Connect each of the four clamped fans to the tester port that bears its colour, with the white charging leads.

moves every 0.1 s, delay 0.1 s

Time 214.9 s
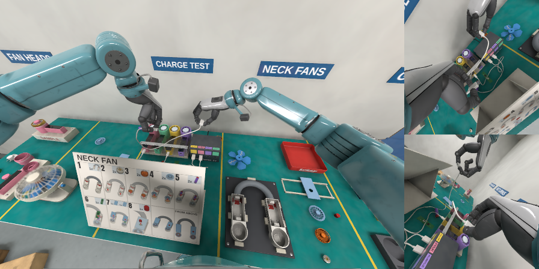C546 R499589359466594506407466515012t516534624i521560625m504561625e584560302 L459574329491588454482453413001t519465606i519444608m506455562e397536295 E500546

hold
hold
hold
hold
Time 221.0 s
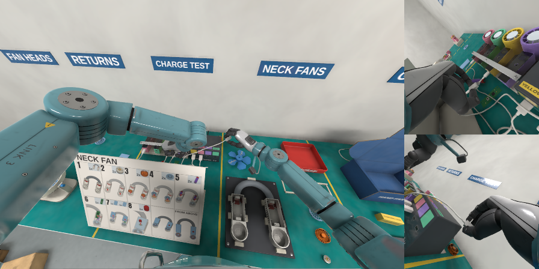C546 R531620364449565556456424548012t516534624i521561625m503560625e596599262 L469628341493600499598507480000t518465606i519444608m506455562e439545308 E500546

L503531509498492502500e524524495
L501528508
L501523507
L500518506e505520494
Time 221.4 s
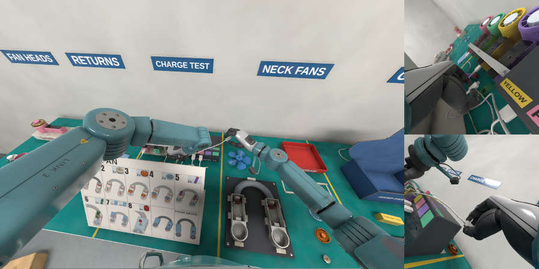C546 R531620364448565556456424548012t515534624i521561625m503560625e595599262 L469639344492600497599508485000t519465606i519444608m506455562e448555306 E500546

L500510504
hold
hold
hold
hold
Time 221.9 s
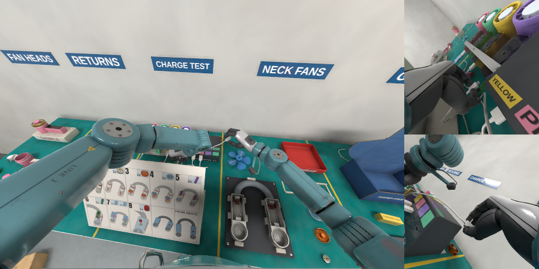C546 R531621364448565556456424548012t515534624i521561625m503560625e595599262 L469641344492600497599507484000t519465606i519444608m506455562e448559305 E500546

hold
L501500503501499498500t501482490i504518487
L502500506503499497500
L502500508502500497500t502480489i505520486
L502500507501500498500
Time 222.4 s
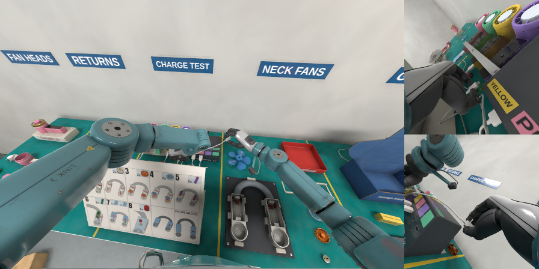C546 R531620364448565556456424548012t515534624i521561625m503560625e595599262 L470641347496600500599504485000t518465606i519444608m506455562e448559305 E500546

L501501504
hold
L500500500
hold
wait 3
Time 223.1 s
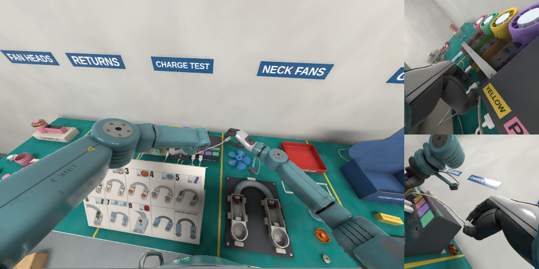C546 R531620364448565556456424548012t515534624i521561625m503560625e595599262 L470641348496600500599504486000t518465606i519444608m506455562e448559305 E500546

L501500500
hold
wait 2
L499500502500499499500
L498501504500497497500
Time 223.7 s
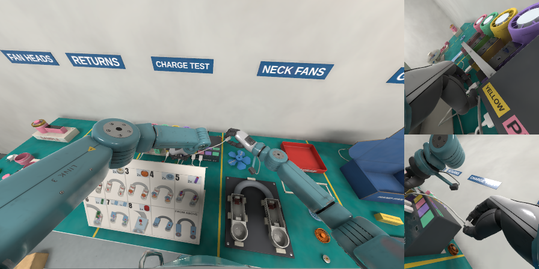C546 R531620364448565556456424548012t515534624i521561625m503560625e595599262 L471641348496600500599504486000t518465606i519444608m506455562e448559305 E500546

L499501504t502480488i504519487
L500500504
L501500505500500499500e501505499
L501500505e501507498
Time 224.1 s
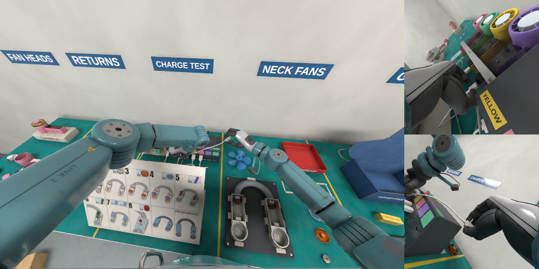C546 R531620364448565556456424548012t515534624i521561625m503560625e595599263 L470642350499600499599501488000t517464605i519444608m506455562e448560304 E500546

L500500504500500500500e502504499
hold
hold
hold
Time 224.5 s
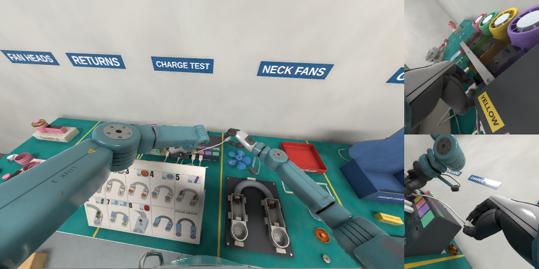C546 R531620364448565556456424548012t515534624i521561625m503560625e595599263 L470642350499600499599501489000t516464605i519444608m506455562e448561304 E500546

L501499504500500501500
L502499505501500503500
L502499505501500503500i504521485e509507497
L502499505501500503500e508507496
